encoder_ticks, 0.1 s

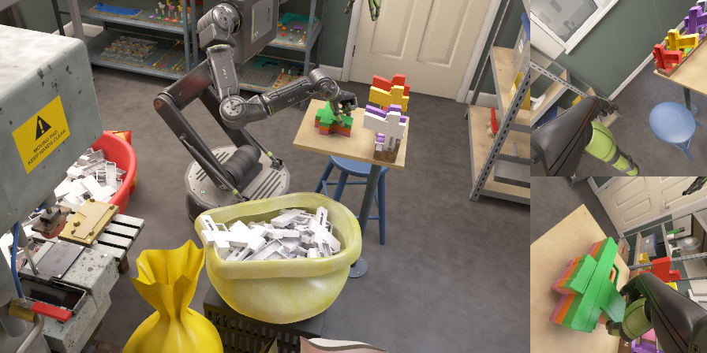R joints 43 37 -45 106 64 -65 -51, 509 -101 51, 47 -2 -88, 2 100 -1, 28, tips 15 17 124, 15 75 125, 6 44 70, -10 40 62, -21 40 56. L joints 90 89 -59 131 85 -86 42, 366 340 261, 0 0 -100, -100 0 0, 96, tips 15 12 123, 21 -106 124, 4 -106 125, -13 -107 122, -28 -104 102. Torso joints 331. Base. Camera 899 -1493 975, -34 68 -65, 88 48 4
2535,2472,1540,3252,2773,1313,1467,28,15,17,124,15,75,125,6,44,70,-10,40,62,-21,40,56,3070,3061,1373,3542,3018,1074,2530,96,15,12,123,21,-106,124,4,-106,125,-13,-107,122,-28,-104,102,331,0,0,2048

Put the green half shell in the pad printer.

2550,2473,1544,3260,2781,1297,1478,13,16,39,120,17,55,121,6,44,67,-10,40,59,-20,40,55,3070,3061,1373,3542,3018,1074,2530,96,15,12,123,21,-106,124,4,-106,125,-13,-107,122,-28,-104,102,331,0,0,2048
